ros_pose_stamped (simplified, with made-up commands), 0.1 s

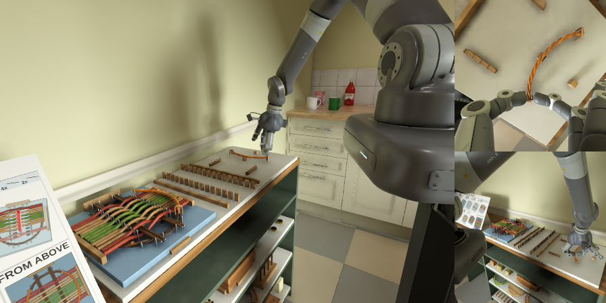R 371 -480 64, 22 -4 -97, 20 -98 9, 11, tips 0 -18 158, 30 122 159, 0 16 160, -30 119 162. Base. Camera 309 518 390, 20 -93 -31, -98 -20 -4
pose: {position: {x: 0.3705, y: -0.4796, z: 0.0641}, orientation: {x: 0.988, y: 0.104, z: 0.109, w: 0.032}}
gripper: {position: 0.0105}
thumb: {thumb_x: 0.0000, thumb_y: -0.0180, thumb_z: 0.1580}
index: {index_x: 0.0303, index_y: 0.1223, index_z: 0.1592}
middle: {middle_x: 0.0000, middle_y: 0.0159, middle_z: 0.1602}
ring: {ring_x: -0.0303, ring_y: 0.1189, ring_z: 0.1620}
base: {forward: 0.0000, left: 0.0000, turn_left: 0.000}

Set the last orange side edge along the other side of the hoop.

pose: {position: {x: 0.3706, y: -0.4797, z: 0.0570}, orientation: {x: 0.988, y: 0.104, z: 0.109, w: 0.032}}
thumb: {thumb_x: 0.0000, thumb_y: -0.0179, thumb_z: 0.1581}
index: {index_x: 0.0303, index_y: 0.1258, index_z: 0.1557}
middle: {middle_x: 0.0000, middle_y: 0.0158, middle_z: 0.1601}
ring: {ring_x: -0.0303, ring_y: 0.1244, ring_z: 0.1564}
